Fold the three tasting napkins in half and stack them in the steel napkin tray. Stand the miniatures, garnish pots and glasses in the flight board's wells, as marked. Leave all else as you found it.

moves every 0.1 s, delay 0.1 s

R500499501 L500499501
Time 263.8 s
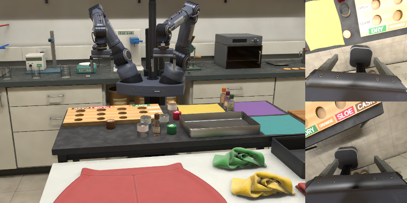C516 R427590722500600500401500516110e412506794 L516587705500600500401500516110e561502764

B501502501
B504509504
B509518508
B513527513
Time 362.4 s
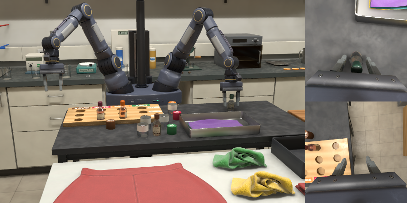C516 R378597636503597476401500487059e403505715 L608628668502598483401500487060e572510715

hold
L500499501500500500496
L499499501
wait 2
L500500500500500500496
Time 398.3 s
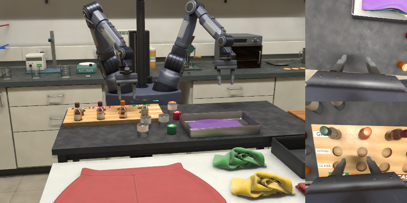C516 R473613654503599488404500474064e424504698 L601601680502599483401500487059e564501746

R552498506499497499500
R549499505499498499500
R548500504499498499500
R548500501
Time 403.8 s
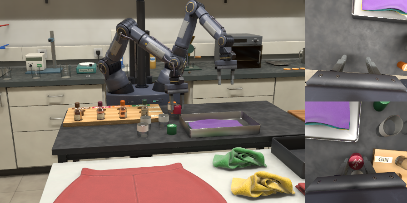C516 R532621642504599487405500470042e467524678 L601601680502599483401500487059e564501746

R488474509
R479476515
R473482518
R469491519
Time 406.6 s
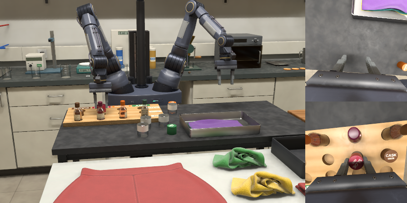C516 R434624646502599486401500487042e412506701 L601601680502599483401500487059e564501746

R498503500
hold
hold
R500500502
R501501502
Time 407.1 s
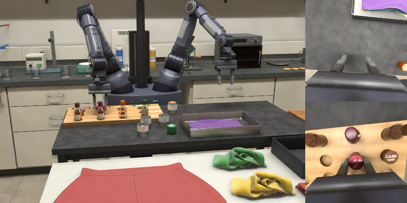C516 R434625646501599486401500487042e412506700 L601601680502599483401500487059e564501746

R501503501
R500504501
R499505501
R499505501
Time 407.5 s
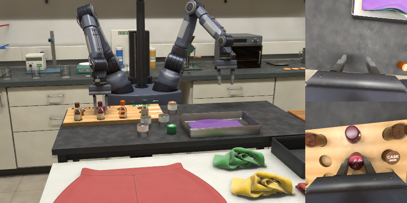C516 R434627646501599486401500487042e413507699 L601601680502599483401500487059e564501746

R500505501
R500505501
R500503501
R500502501
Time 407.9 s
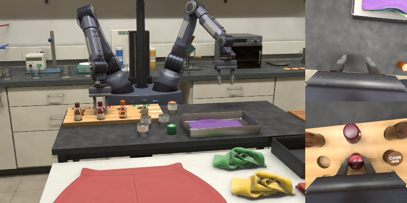C516 R434629646501599486401500487042e413508696 L601601680502599483401500487059e564501746

hold
hold
hold
R499499501500500500522
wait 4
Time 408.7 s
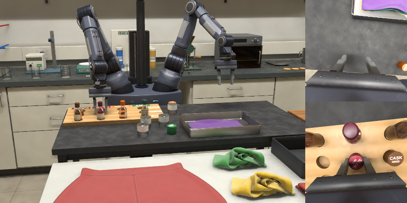C516 R434629646501599486401500487050e413508696 L601601680502599483401500487059e564501746

hold
hold
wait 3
R500493501
R500486502
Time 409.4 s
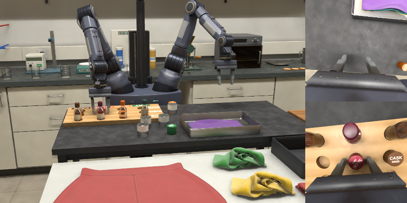C516 R434629647501599487401500487064e413507697 L601601680502599483401500487059e564501746

R499481503
R501479506
R514479512500498500500
R529481519501495500500
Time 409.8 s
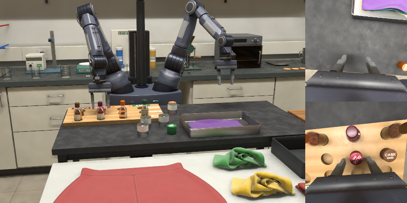C516 R435621648501599486401500487064e412504705 L601601680502599483401500487059e564501746

R539487523501493500500
R544494524501493500500
R545498522502493500500
R548499522502492500500
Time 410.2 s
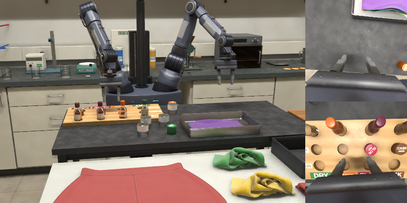C516 R452617657502599488403499477064e416503707 L601601680502599483401500487059e564501746

R549500522502491500500e517501484
R551500522502491500500e521502481
R553499521501492500500
R552499521501492500500
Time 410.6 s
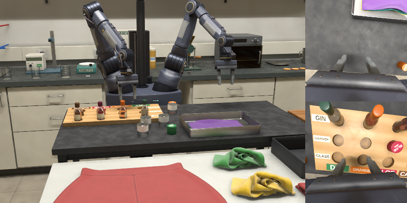C516 R473617666503600491406499465064e426503700 L601601680502599483401500487059e564501746

R550500521502492500500
R550500520502493500500
R548500519501494500500
R546500518501495500500
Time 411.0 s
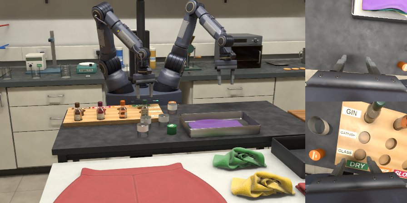C516 R496617675503600493410499455064e440505694 L601601680502599483401500487059e564501746

R547501519501495500500
R547503518501495500500
R544505517501495500500
R539506515
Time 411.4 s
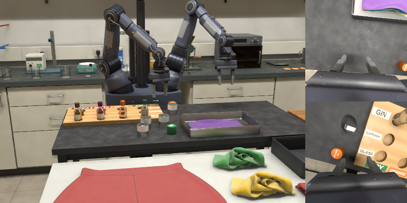C516 R513617681502600495414499450064e453508692 L601601680502599483401500487059e564501746

R528509512500498499500
R519512508
R511517504
R506520503e515511493
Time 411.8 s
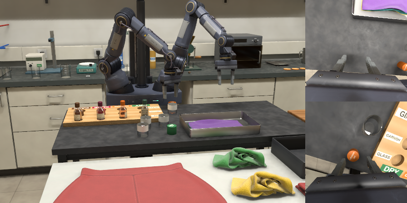C516 R527622687502600495415500447064e467514691 L601601680502599483401500487059e564501746

R502519502
R500516501
R499512501
R499508501
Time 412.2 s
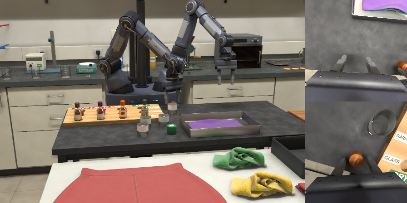C516 R529630687503600495415500447064e471516689 L601601680502599483401500487059e564501746

R499504500
hold
hold
hold
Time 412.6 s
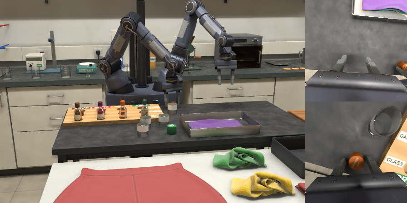C516 R529632687503600495415500447064e472517689 L601601680502599483401500487059e564501746

hold
hold
R498499501
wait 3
R499499501500500500497
hold
hold
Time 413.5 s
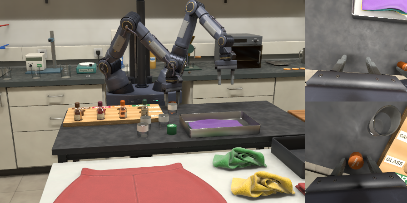C516 R528632687503600495415500447064e472517689 L601601680502599483401500487059e564501746

R499500500500500500497
hold
R499499501500500500497
R499499501
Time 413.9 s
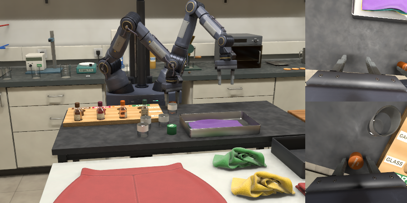C516 R528632687503600495415500447055e472517689 L601601680502599483401500487059e564501746

R499499501500500500497
hold
R499500501500500499497
hold
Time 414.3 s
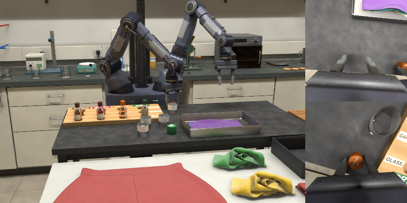C516 R528632687502600496415500447049e472517689 L601601680502599483401500487059e564501746

R499499501500500500497
hold
R499499501500500500497
hold
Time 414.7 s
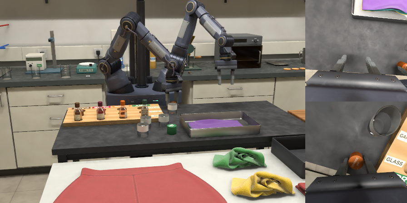C516 R529632687503600496415500447044e472517689 L601601680502599483401500487059e564501746

R499500500500500500497
hold
R499500500500500500497
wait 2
R499492501
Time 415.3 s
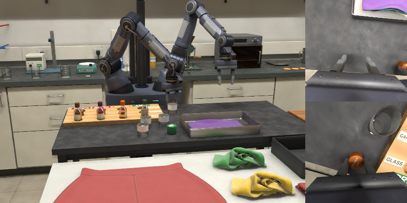C516 R529632687503600496415500447043e472517688 L601601680502599483401500487059e564501746

R498485501
R498479501
R496479500
R491480497
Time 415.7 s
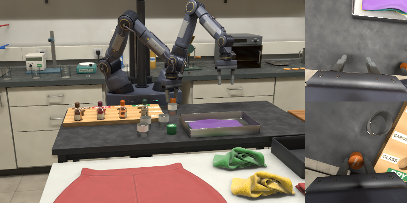C516 R528624687503600496415500447043e467514690 L601601680502599483401500487059e564501746

R483483494
R472486489
R463489485
R459493483
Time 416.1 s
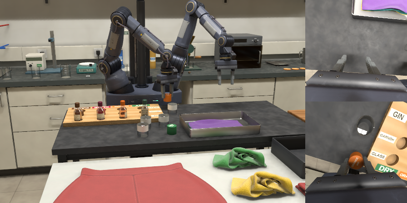C516 R517618682503600496415500447043e455510690 L601601680502599483401500487059e564501746

R460497482500502500500
R458499479499504500500
R455500477499506500500
R453500476500508500500
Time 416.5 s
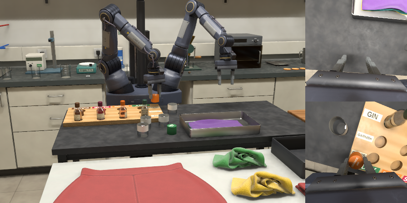C516 R499618673503600495413500451043e442507691 L601601680502599483401500487059e564501746

R451500474500509500500
R453500474500510501500
R455500475500510501500
R459500477500509500500
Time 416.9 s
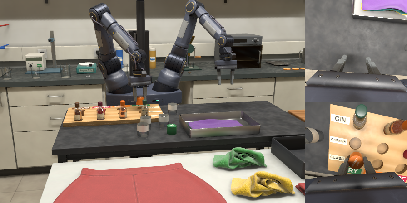C516 R480618662502600495407500464043e429506693 L601601680502599483401500487059e564501746

R463501479500508500500
R470501482500506500500
R476501486499504500500
R483503491499502500500
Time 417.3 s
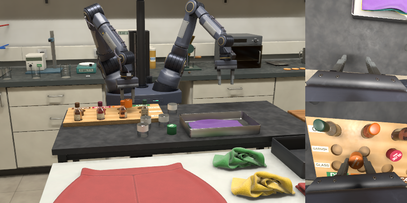C516 R466619654502600495404501473043e423506694 L601601680502599483401500487059e564501746

R488506494500501501500
R490509495
R492511496
R494510498
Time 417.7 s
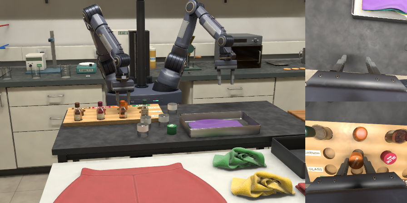C516 R462623651501600495404500473043e422508692 L601601680502599483401500487059e564501746

R496508499e497505494
Re497503496
hold
hold
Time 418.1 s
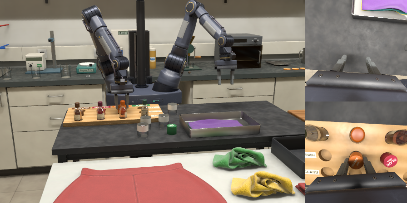C516 R461625650501600495404500473043e422509690 L601601680502598483401500487059e564501746

R499500501
hold
R499500500
R500501500
R500503500
R500504501
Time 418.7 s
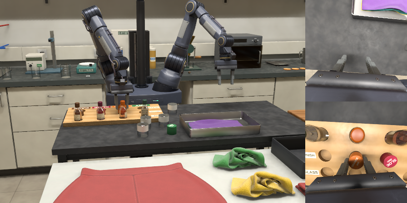C516 R461625650501600495404500473043e422509689 L601601680502599483401500487059e564501746

R500505501
R499506501
R499506501
R499505501
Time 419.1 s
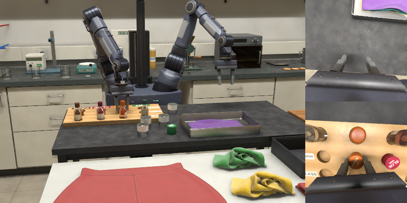C516 R461628650501600495404500473043e423510687 L601601680502599483401500487059e564501746

R500503501
R500502501
hold
hold
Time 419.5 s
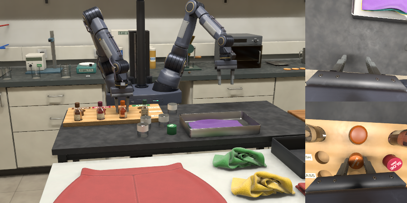C516 R461629650501600495404500473043e423510687 L601601680502599483401500487059e564501746

R499500501500500500521
hold
hold
hold
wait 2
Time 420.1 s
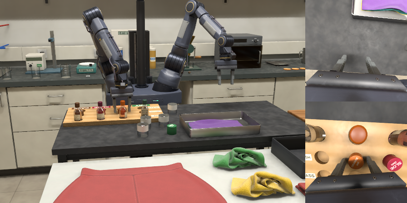C516 R461630650501600495404500473064e423511687 L601601680502599483401500487059e564501746

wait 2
R499493501
R499485502
R499479502
R500475502
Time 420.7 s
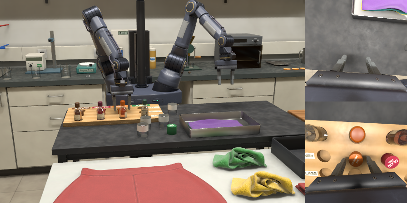C516 R461624651501600495404500473064e421508690 L601601680502599483401500487059e564501746

R502469500
R506465499499500499500
R512462497498500499500
R518462495497501499500
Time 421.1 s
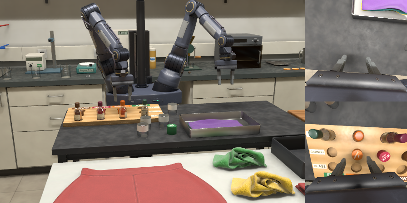C516 R464610650502600493404500473064e419505699 L601601680502599483401500487059e564501746

R523473491497501499500
R526487487497501500500
R529496480497501500500
R533499473496501499500
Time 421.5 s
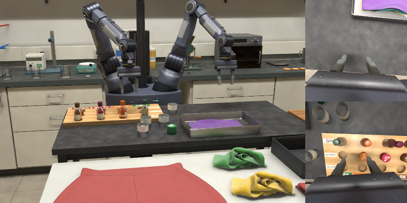C516 R475603644502599489403499475064e423505696 L601601680502599483401500487059e564501746

R538500467496501498500
R539500463496501498500
R538499461495501499500
R538499460495501499500
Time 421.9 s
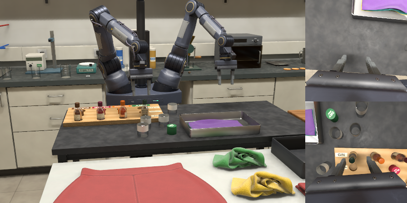C516 R491603628504599484403500477064e436511684 L601601680502598483401500487059e564501746

R536500462496501499500
R532502465497501499500
R531507466497500499500
R531512465497500499500
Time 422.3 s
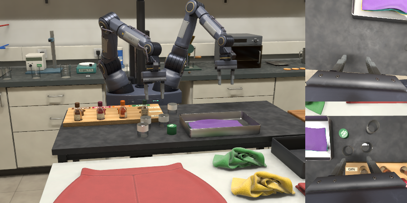C516 R506604613504598479403500478064e449520674 L601601680502598483401500487059e564501746

R530518465
R528521467498501499500
R522524472498501499500
R516524478498500499500
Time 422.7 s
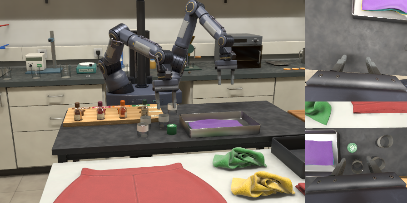C516 R519613599505597478402500479064e462535666 L601601680502599483401500487059e564501746

R509525483
R505526488
R502524493
R501522496
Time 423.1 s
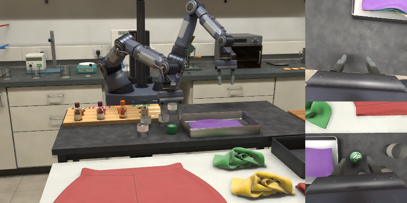C516 R522624593505597477402500478064e467545662 L601601680502599483401500487059e564501746

R500518499
R499515500
R499511501
R499508501
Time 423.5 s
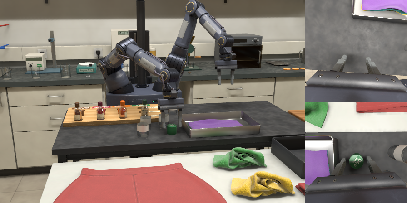C516 R522631592505597477402500478064e468549661 L601601680502599483401500487059e564501746

hold
hold
hold
R499499501500500500497
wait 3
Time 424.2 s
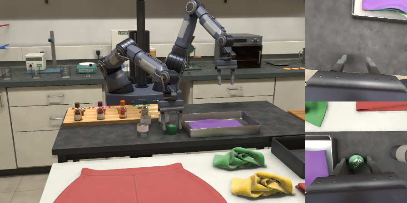C516 R522632592505597477402500478064e468549660 L601601680502599483401500487059e564501746

hold
R499499501500500500497
hold
R499499501500500500497
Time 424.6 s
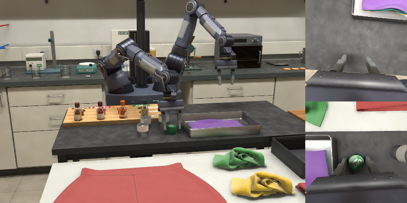C516 R522632592505597477402500478058e469549660 L601601680502599483401500487059e564501746

hold
R499500501500500500497
hold
R499499501499500500497
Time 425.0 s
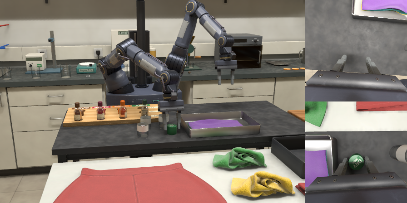C516 R522632592505597477402500478052e469549660 L601601680502599483401500487059e564501746

hold
R499499501500500500497
hold
R499499501500500499497
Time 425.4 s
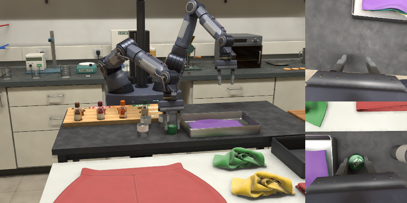C516 R522632592505597476402500479046e469549660 L601601680502599483401500487059e564501746

hold
R498499501500500500497
hold
R499499501500500500497
